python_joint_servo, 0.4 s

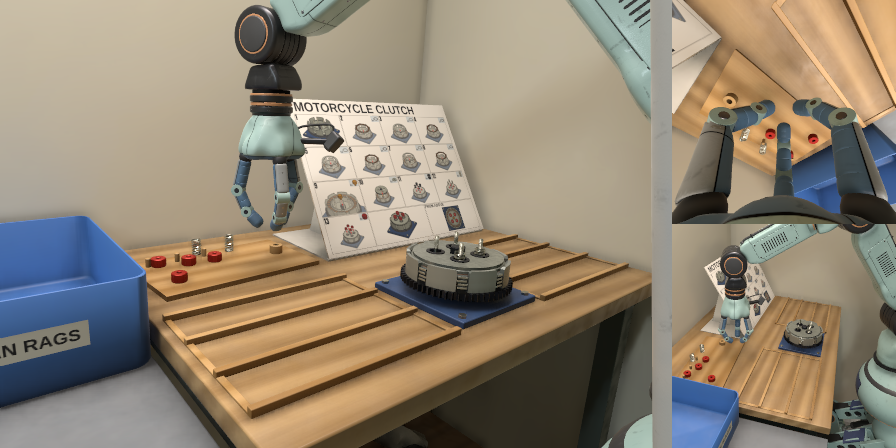R joints -27 22 89 -6 60 -85, 452 232 91, -1 -1 -100, -42 91 0, 25, tips 0 -20 146, 18 10 146, -18 10 147. Torso joints 166. Base. Camera -197 486 258, 85 -47 -24, -48 -88 4
arm.servo_j([-0.476, 0.384, 1.559, -0.105, 1.041, -1.483])
arm.gripper.move(0.025)
arm.move_thumb(0.000, -0.020, 0.146)
arm.move_index(0.018, 0.010, 0.146)
arm.move_middle(-0.018, 0.010, 0.147)
torso.move(0.166)
base.move(0.000, 0.000, 0.000)

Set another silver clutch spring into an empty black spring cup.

arm.servo_j([-0.510, 0.690, 1.061, -0.099, 1.227, -1.683])
